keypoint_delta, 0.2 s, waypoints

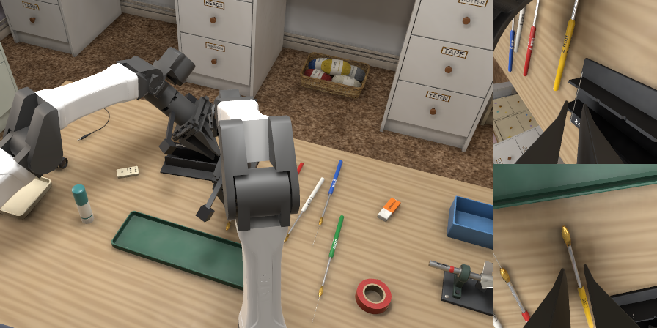R -11 810 673, 5 98 18, -96 0 28, 20. L -56 793 810, 72 69 -11, -67 73 13, 16. Camera 1642, 2 71 70, 100 -2 0

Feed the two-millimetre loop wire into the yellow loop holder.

R502511501500500500500501501 L509510494
